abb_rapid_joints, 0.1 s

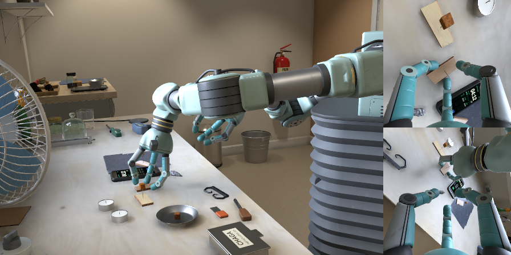R joints 56 2 -63 108 54 -91 122, 516 188 122, 55 61 -57, 84 -37 41, 37, tips 0 -27 147, 23 13 146, -23 13 146. L joints 84 40 -93 80 -147 102 68, 618 341 20, 20 30 -93, 52 77 36, 41, tips 0 29 146, 24 -14 146, -24 -14 146. Torso joints 256. Camera 17 1154 407, 47 -85 -23, -88 -47 -4
T_ROB_R: MoveAbsJ [56.1,1.9,-62.7,107.7,53.8,-90.9,122.2], vmax, fine, tool0;
T_ROB_R: g_MoveTo 36.8;
T_ROB_R: Set_thumb [0.0,-26.6,146.6];
T_ROB_R: Set_index [22.8,13.2,146.4];
T_ROB_R: Set_middle [-22.8,13.3,146.4];
T_ROB_L: MoveAbsJ [83.6,39.6,-93.5,80.1,-146.8,102.0,67.9], vmax, fine, tool0;
T_ROB_L: g_MoveTo 40.5;
T_ROB_L: Set_thumb [0.0,28.7,146.3];
T_ROB_L: Set_index [24.2,-14.2,146.2];
T_ROB_L: Set_middle [-24.4,-13.8,146.3];
Set_torso [256.1];

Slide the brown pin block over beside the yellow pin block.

T_ROB_R: g_MoveTo 37.2;
T_ROB_R: Set_thumb [0.0,-26.2,146.6];
T_ROB_R: Set_index [23.0,13.5,146.5];
T_ROB_R: Set_middle [-23.0,13.5,146.5];
T_ROB_L: g_MoveTo 43.3;
T_ROB_L: Set_thumb [0.0,29.4,146.2];
T_ROB_L: Set_index [25.2,-14.8,146.0];
T_ROB_L: Set_middle [-25.7,-14.8,146.6];
